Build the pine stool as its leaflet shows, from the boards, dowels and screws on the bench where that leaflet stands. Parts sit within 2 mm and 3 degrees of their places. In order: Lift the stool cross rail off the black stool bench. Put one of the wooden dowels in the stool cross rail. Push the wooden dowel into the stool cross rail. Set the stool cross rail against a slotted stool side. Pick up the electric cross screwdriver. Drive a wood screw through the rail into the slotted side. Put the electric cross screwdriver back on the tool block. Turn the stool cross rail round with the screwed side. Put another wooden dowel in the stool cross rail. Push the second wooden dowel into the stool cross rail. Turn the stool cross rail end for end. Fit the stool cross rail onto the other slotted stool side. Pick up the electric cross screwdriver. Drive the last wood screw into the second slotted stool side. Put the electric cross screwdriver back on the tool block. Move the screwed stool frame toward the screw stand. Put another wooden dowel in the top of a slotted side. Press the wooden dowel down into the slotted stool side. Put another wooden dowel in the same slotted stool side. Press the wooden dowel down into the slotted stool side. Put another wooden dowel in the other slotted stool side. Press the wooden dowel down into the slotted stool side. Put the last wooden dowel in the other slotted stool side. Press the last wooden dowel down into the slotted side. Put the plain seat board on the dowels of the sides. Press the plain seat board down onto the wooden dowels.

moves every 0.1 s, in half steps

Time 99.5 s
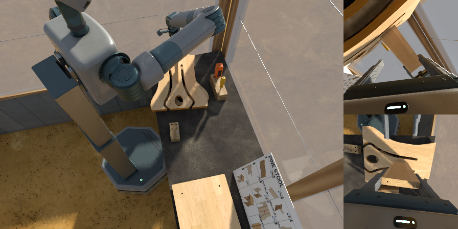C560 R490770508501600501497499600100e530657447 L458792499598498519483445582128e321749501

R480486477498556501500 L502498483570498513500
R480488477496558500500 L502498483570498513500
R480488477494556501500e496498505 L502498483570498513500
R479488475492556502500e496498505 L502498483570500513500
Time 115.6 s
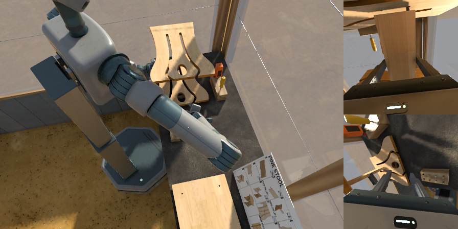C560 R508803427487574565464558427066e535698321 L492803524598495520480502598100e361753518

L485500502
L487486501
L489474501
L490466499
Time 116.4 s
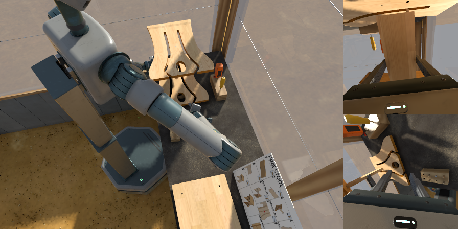C560 R508802427487575565464558427066e535698320 L490799524598500520480504598100e354752519

hold
hold
L497490499496500498500
hold
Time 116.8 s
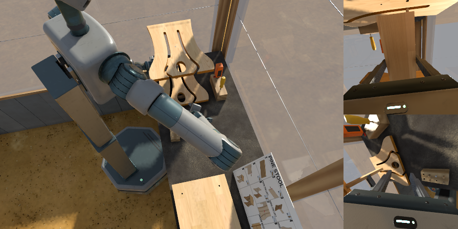C560 R509802427487575565464558427066e535698320 L491799524598500520480504598100e354752518

hold
hold
L497496499500500496500
L498500501500500496500
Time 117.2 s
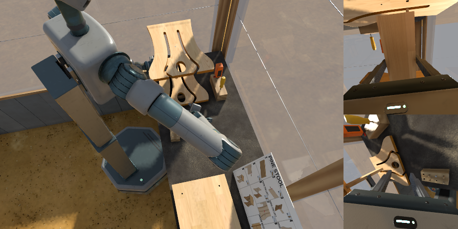C560 R508803427487575565464558427066e535698320 L491799524598500520480504598100e354752519

L500504500
L500508500499500494500
L498512501
L497514499
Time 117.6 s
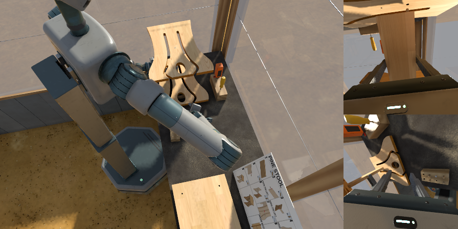C560 R509803427487575565464558427066e535698320 L491801524598498520480504598100e356752518

L498518501
L498518501
L497516499
L497516499497500499500
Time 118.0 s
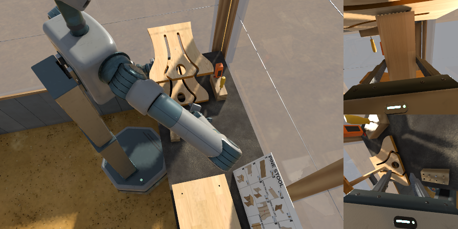C560 R508802427487575565464558427066e535698320 L491804524598498520480503598100e358753518

L497520499
L497522499
L498522501
L497522499
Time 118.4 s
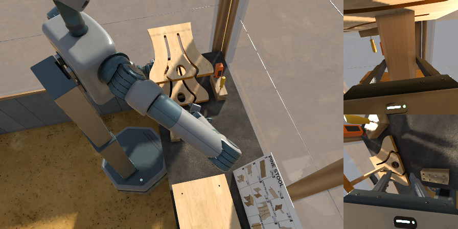C560 R508802427487575565464558427066e535698321 L491805524598495520480503598100e360754517

hold
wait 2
L497518499
L497512499496502505500
L497502499495502503500
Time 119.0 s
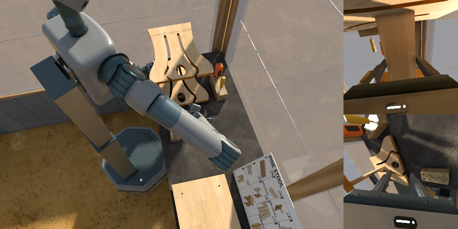C560 R508803427487575565464558427066e535698321 L491805524598495521479503598100e361754517

L497488499497502502500
L498470497498500501500e485490513
L498450492502500496500e479490512
L501426481510500494500
